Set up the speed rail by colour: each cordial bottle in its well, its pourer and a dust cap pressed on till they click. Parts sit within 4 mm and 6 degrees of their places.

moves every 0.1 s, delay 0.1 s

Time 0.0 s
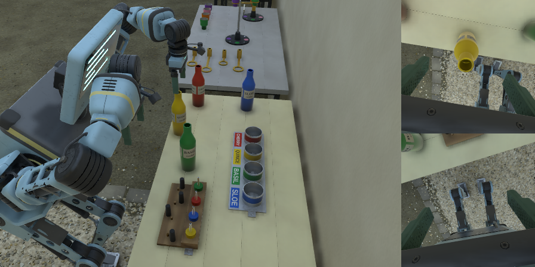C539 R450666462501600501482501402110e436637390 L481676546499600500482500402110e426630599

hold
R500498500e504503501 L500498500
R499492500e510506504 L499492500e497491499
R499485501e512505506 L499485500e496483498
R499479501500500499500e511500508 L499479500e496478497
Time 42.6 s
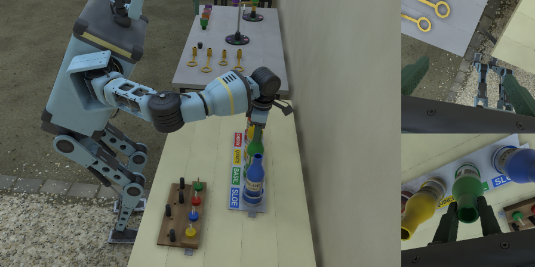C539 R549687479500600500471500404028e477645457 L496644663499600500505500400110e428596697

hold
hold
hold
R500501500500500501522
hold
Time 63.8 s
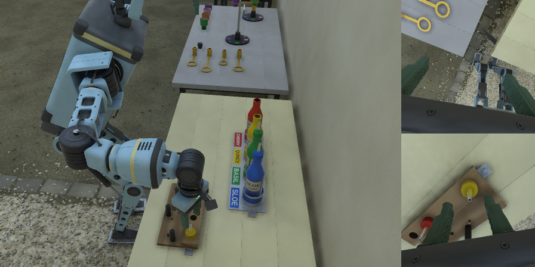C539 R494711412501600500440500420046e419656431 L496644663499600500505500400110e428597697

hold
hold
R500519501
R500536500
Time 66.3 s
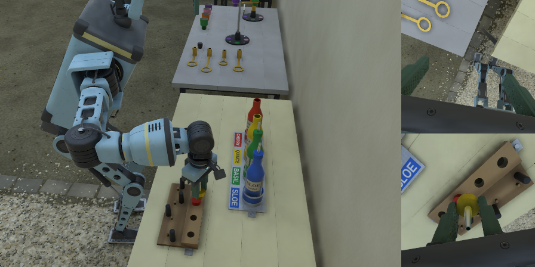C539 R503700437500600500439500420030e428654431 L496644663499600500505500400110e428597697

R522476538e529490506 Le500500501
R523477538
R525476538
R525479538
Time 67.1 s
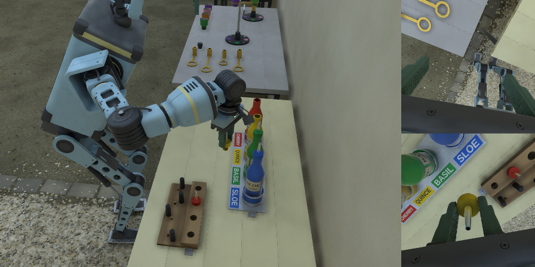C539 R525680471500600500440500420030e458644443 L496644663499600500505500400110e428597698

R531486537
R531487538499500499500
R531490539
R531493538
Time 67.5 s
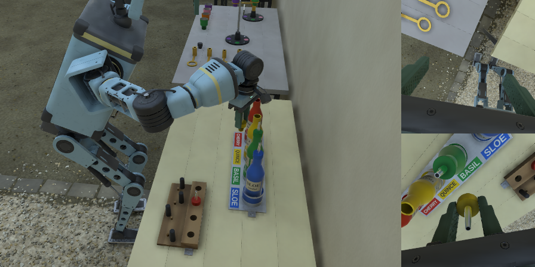C539 R539673487500600500440500420030e474638456 L496644663499600500505500400110e428597697

R529497535
R524499532
R518501525
R511501517
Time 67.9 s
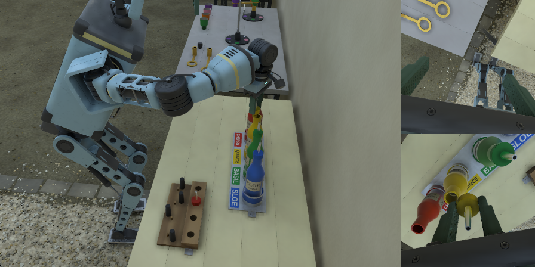C539 R550672502500600500440500420030e485636470 L496644663499600500505500400110e428597698

R505501508
hold
hold
hold
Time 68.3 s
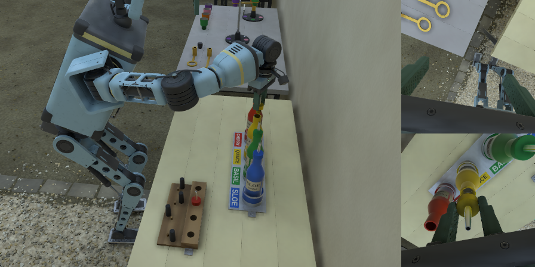C539 R553672506500600500440500420030e486636472 L496644663499600500505500400110e428597698

R499506500
R499513501
R499515501
R499514501
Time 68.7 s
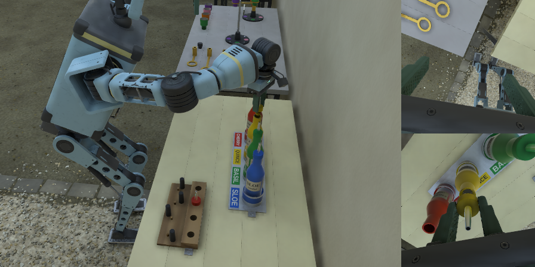C539 R552676506500600500440500420030e486638471 L496644663499600500505500400110e428597698

R500514500
R500514500
R500514500
R500514500
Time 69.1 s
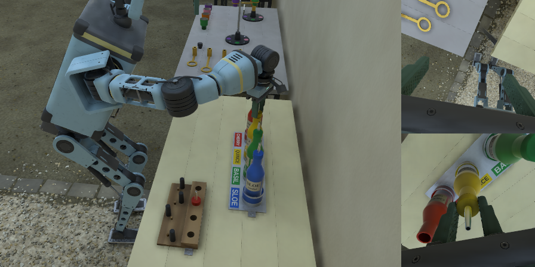C539 R552681506501600500440501420030e486641470 L496644663499600500505500400110e428597698

R499518499
R500521499
R500522499
hold
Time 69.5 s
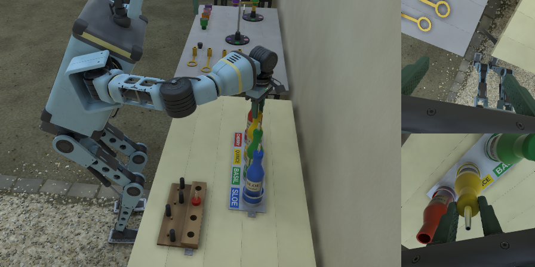C539 R552682506502600500440501420030e485641469 L496644663499600500505500400110e428597698

hold
R500511499
R500502499500500503516e500496502
R500500500
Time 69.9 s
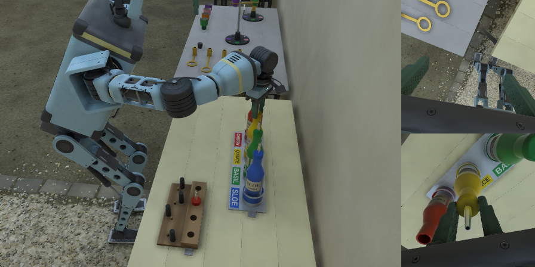C539 R553682506501600500440501420030e486640470 L496644663499600500505500400110e428597698

R499500500
R498499500500500500500
hold
hold
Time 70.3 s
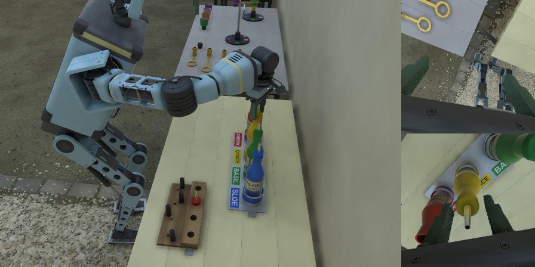C539 R552682506500600500440500420046e485640470 L496644663499600500505500400110e428596698

hold
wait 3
R501489500
R501476500
R500466501
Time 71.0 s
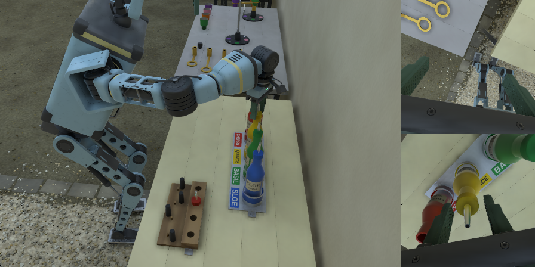C539 R552678506500600500439500420046e486637471 L496644663499600500505500400110e428596698

R498464499
R490470488
R481480477
R473495468
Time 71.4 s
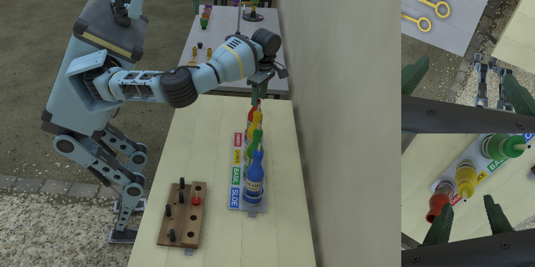C539 R549664503500600500440500420046e482633468 L496644663499600500505500400110e428596698

R469507464
R469515463
R470518465
R470521466
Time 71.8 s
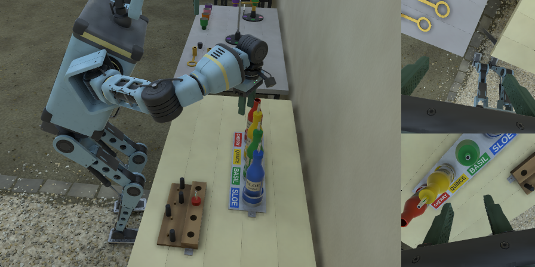C539 R537667489501600500440500420046e472636455 L496644663499600500505500400110e428596698

R470523466
R471525466
R472526467
R472527468
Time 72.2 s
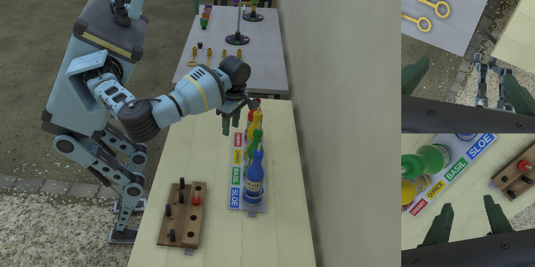C539 R523678472501600500440500420046e453645440 L496644663499600500505500400110e428596698

R473528469
R473530470
R474531470
R475532470
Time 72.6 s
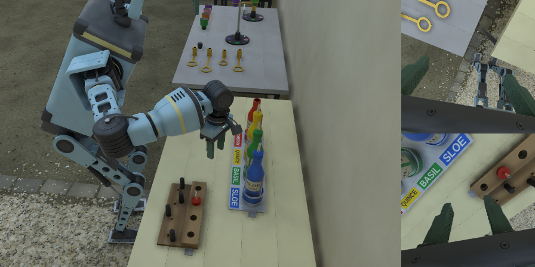C539 R512690460501600500439500420046e441650434 L496644663499600500505500400110e428596698

R476533472
R479532476501500500500
R482530480
R488524486
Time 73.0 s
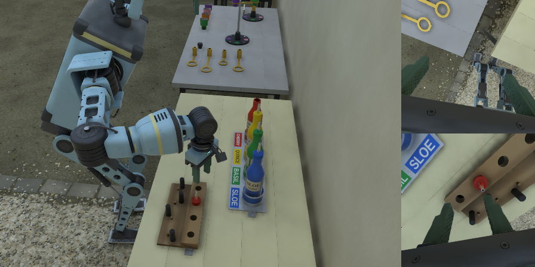C539 R501706447501600500439501420046e424654431 L496644663499600500505500400110e428596698

R494517493
R497509497
hold
R500500500
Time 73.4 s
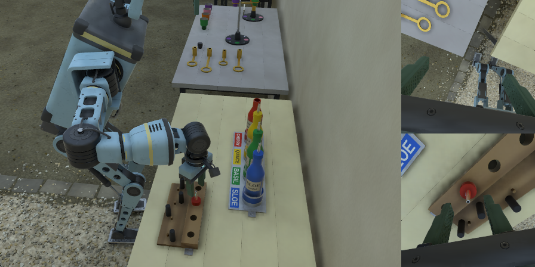C539 R498712444501600500439501420046e422655431 L496644663499600500505500400110e428596698

hold
R500503500
R500519500
R501535500
R500534500
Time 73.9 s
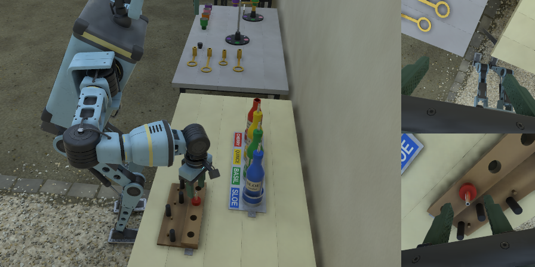C539 R498715444501600500439501420046e422655431 L496644663499600500505500400110e428596698

R500524500
R500512500
R500504500
hold
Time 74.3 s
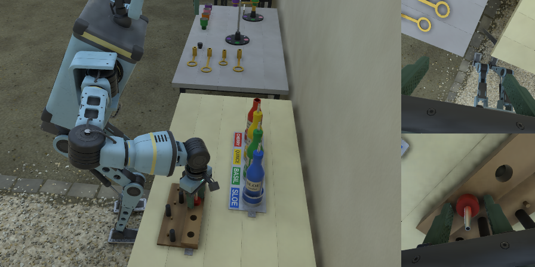C539 R498727444501600500439500420046e424656431 L496644663499600500505500400110e428596698

R500500500500500500460
R500499500500500500460
R500499500500500500464
hold
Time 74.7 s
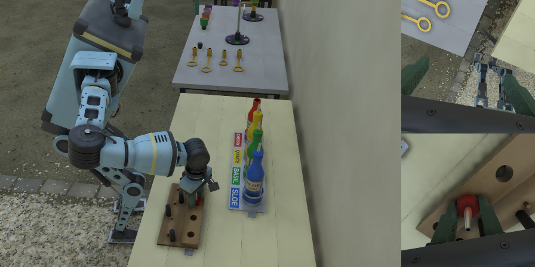C539 R498727444501600500439500420030e424656431 L496644663499600500505500400110e428596698

hold
hold
R500488500
R501475502
R507468511
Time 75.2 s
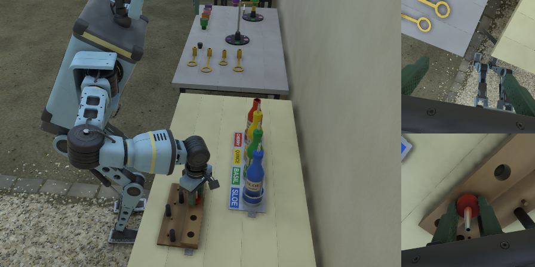C539 R498721444501600500439501420030e423655431 L496644663499600500505500400110e428596698

R515466522
R521466531
R523468535
R524470536
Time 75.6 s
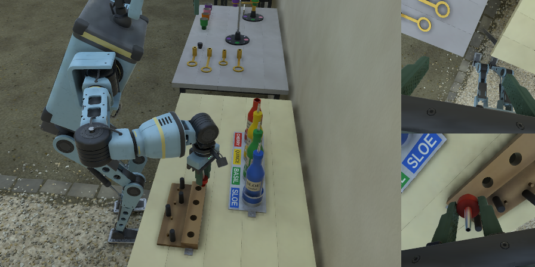C539 R506706456501600500439500420030e433654432 L496644663499600500505500400110e428596698

R524471537
R525472538
R525473539e539489515
R525474539e539487518
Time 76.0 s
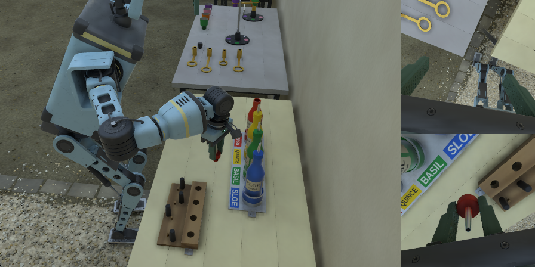C539 R516695471500600500439501420030e445652436 L496644663499600500505500400110e428596698

R525475539e539487521
R526477539
R526477540
R526479541
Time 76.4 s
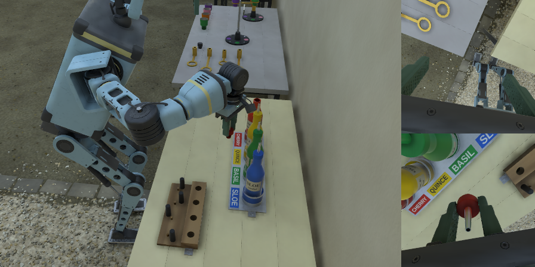C539 R529683490500600501439500420030e467646448 L496644663499600500505500400110e428596698

R527480542
R528482543
R528485543
R527488543499500499500
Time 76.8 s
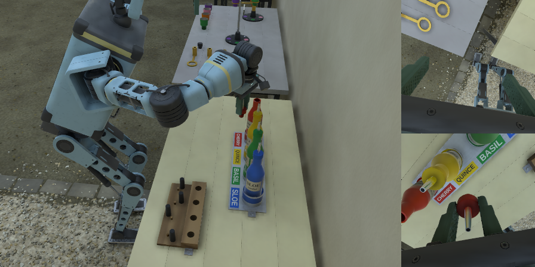C539 R541675509500600501440500420030e482641464 L496644663499600500505500400110e428596698

R528490543e525488544
R527494541e521489544
R524498536
R518501527
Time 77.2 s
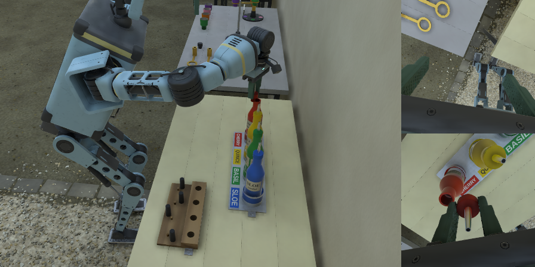C539 R553672527500600500440500420030e492637484 L496644663499600500505500400110e428597697

R511502518
R505502509
R502500502
hold
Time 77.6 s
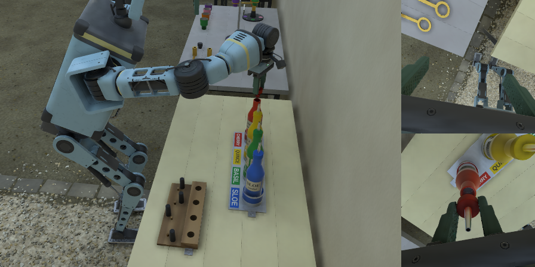C539 R556673532500600500439500420030e494637490 L496644663499600500505500400110e428597697

hold
R500507500
R500513499
R499515499
R499514499
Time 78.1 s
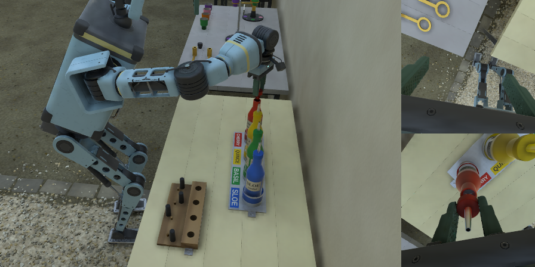C539 R556676532501600500440500420030e494639488 L496644663499600500505500400110e428597698

R500514500
R500514500
R500514500
R500514500
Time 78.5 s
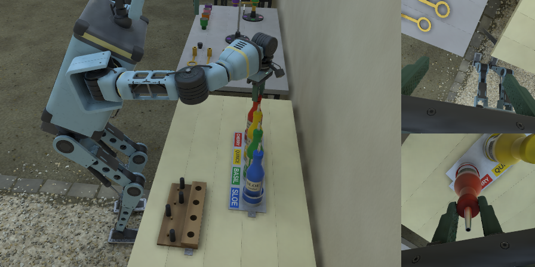C539 R556682532501600500439501420030e494641487 L496644663499600500505500400110e428597698

R500518500
R500521500
hold
hold
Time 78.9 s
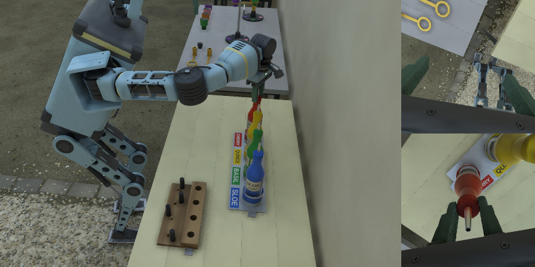C539 R556682532502600500439502421030e494642487 L496644663500600500505500400110e428597697

R500510500
R500501500500499502516
R500499500
hold
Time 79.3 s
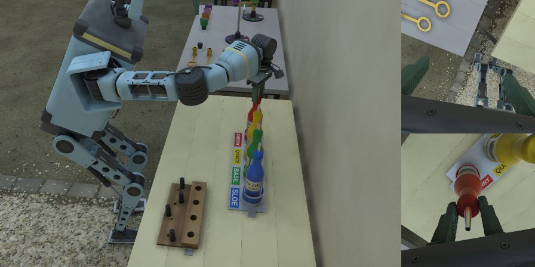C539 R556682532501600500440501420038e494642487 L496644663499600500505500400110e428597698

hold
hold
hold
hold
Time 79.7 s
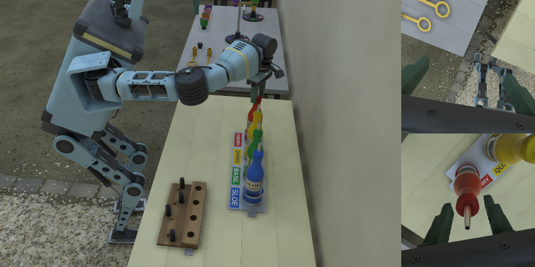C539 R556682532501600500440501420046e494642487 L496644663499600500505500400110e428597697

hold
hold
R500488500
R501476500
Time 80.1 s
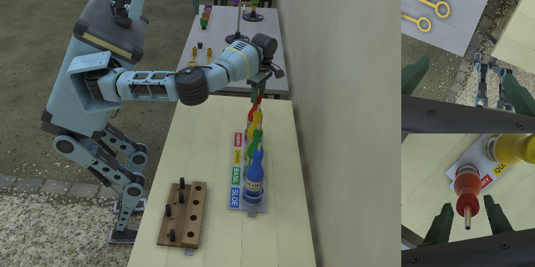C539 R556680532501600500440501420046e494641488 L496644663499600500505500400110e428597697

R500467500
R498464498500501500488
R490469487e493480491
R480479475e485482471
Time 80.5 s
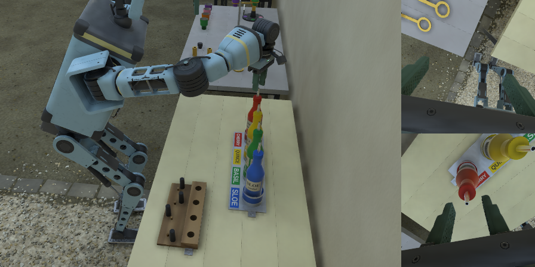C539 R554665530501600500439501420034e493633488 L496644663499600500505500400110e428597698

R473494465e480492457
R469506461500500501500e477504452
R468512461e476512453
R468516461e472514454
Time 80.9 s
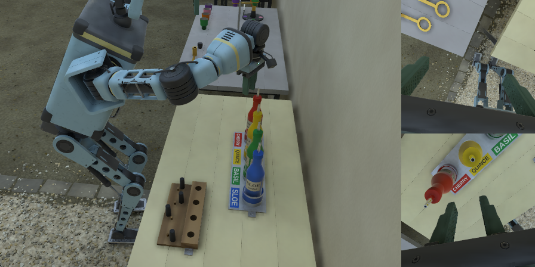C539 R541666514501600500439501420034e483633468 L496644663499600500505500400110e428596698

R468519461
R469520462
R469521463
R470522464
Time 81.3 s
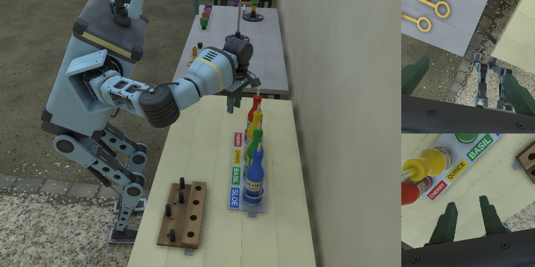C539 R527674497501600500439501421034e468640450 L496644663499600500505500400110e428596698

R470523464
R470523463
R471524464
R471525465500499501500
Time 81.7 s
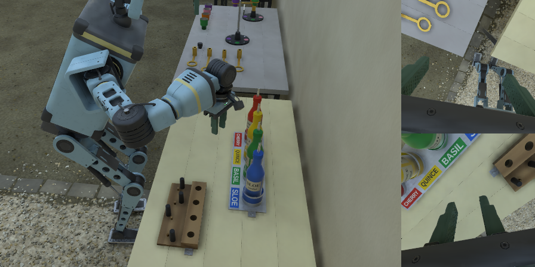C539 R513685481501600500439500421034e451647439 L496644663499600500505500400110e428596698

R471525465
R471525465
R471525464
R471525464
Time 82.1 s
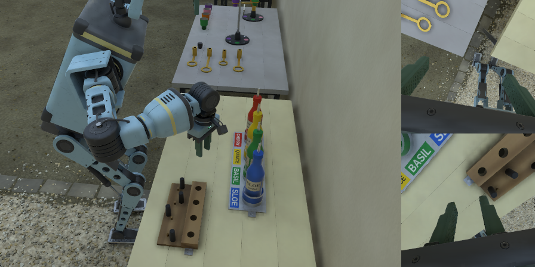C539 R502695467500600500440500420034e437651433 L496644663499600500505500400110e428596698

R471526465
R471526465
R471525465
R471524465e462506501
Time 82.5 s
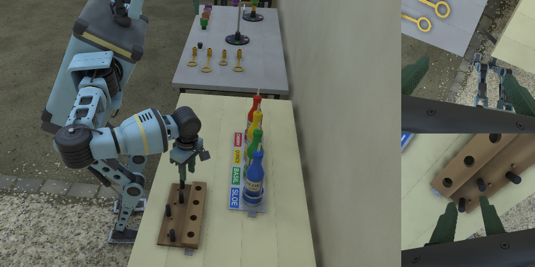C539 R488708449500600500440500420034e413655431 L496644663499600500505500400110e428596698

R472522467e466507502
R476518470
R482513478
R487509485
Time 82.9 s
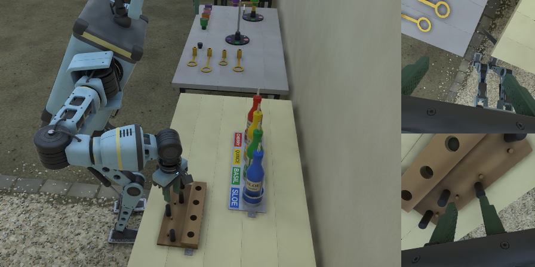C539 R477716437500600500440500420034e400657432 L496644663499600500505500400110e428596698

R494504493
hold
R500500500
R500500500501500500500
hold
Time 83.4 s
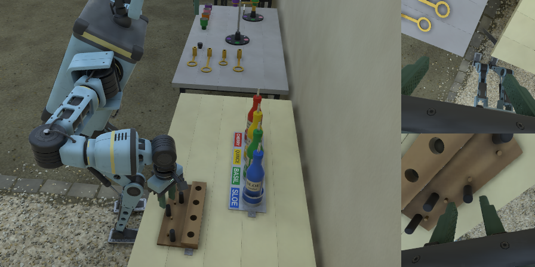C539 R475717435500600500440500420034e398656433 L496644663499600500505500400110e428596698

hold
R501512499
R501523499
R500522500
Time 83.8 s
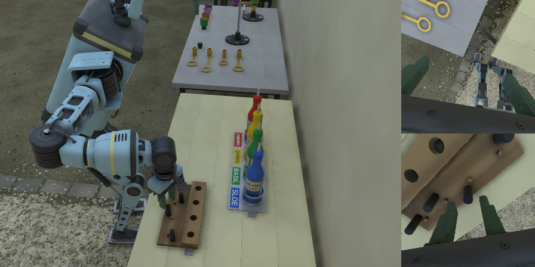C539 R475721435500600500440500420034e399656432 L496644663499600500505500400110e428596698

R499515500
R499508500
hold
hold
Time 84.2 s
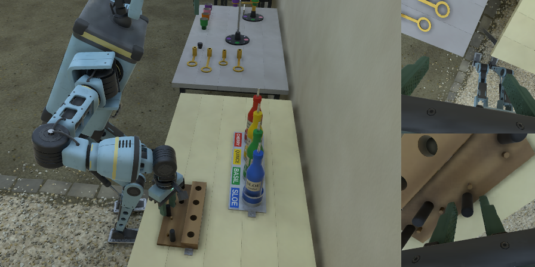C539 R475726434500600500440500420034e400656432 L496644663499600500505500400110e428596698

R500500500500500500466
hold
hold
hold
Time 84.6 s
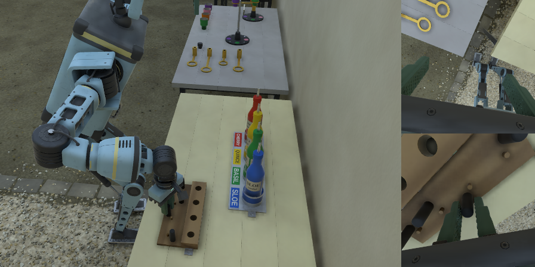C539 R475727435500600500440500420016e400656432 L496644663499600500505500400110e428596698

hold
hold
R501487500e498504500
R503474500
R510465503
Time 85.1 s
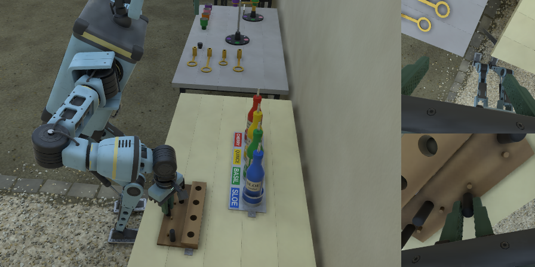C539 R475724434500600500440500420016e399657432 L496644663499600500505500400110e428596698

R519459505
R528457507
R532457508
R534458509
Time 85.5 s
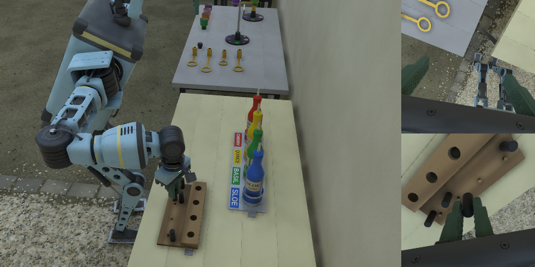C539 R485705437500600501440501420016e410655431 L496644663499600500505500400110e428596698

R535459509499500500500
R536460510
R537461510
R539462510
